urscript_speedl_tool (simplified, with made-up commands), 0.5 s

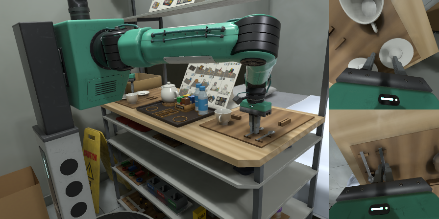R 329 400 890, 0 100 0, -59 0 81, 8. L -283 366 1618, -1 100 0, -99 -1 16, 52. Base. Camera 427, -3 30 95, 100 8 0

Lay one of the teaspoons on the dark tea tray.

right: speedl(in_tool([0.027, 0.079, -0.086, 0.00, 0.00, 0.00]), a=5)
right: rq_move(255)
left: speedl(in_tool([0.000, 0.000, 0.000, 0.00, 0.00, 0.00]), a=5)
left: rq_move(135)
set_base([0.000, 0.000, 0.000])
